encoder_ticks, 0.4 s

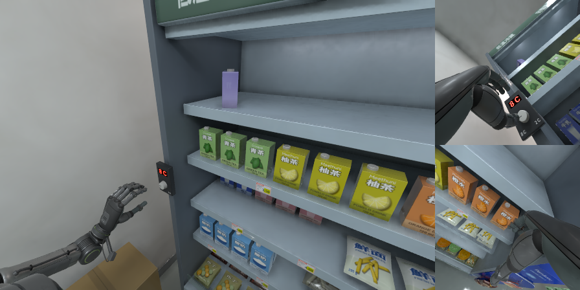R joints 50 71 115 -106 110 -142, 568 -451 1438, 0 0 -100, 100 0 0, 114, tips 18 -13 147, 25 124 148, 5 125 149, -15 125 145, -33 123 122. L joints -27 58 89 44 65 6, 439 657 1183, 100 -3 0, 0 18 -98, 63, tips 18 -16 148, 25 -96 149, 5 -96 150, -15 -96 145, -33 -99 130. Torso joints 918. Camera 128 55 1682, 74 54 -40, 59 -81 0
2620,2855,3352,846,3297,428,114,18,-13,147,25,124,148,5,125,149,-15,125,145,-33,123,122,1744,2713,3057,2549,2787,2119,63,18,-16,148,25,-96,149,5,-96,150,-15,-96,145,-33,-99,130,918

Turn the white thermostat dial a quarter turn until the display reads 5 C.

2619,2857,3354,848,3296,430,114,18,-13,147,25,124,148,5,125,149,-15,125,145,-33,123,122,1812,2677,2999,2531,2759,2155,62,18,-16,148,25,-96,149,5,-96,149,-15,-96,145,-33,-99,130,918
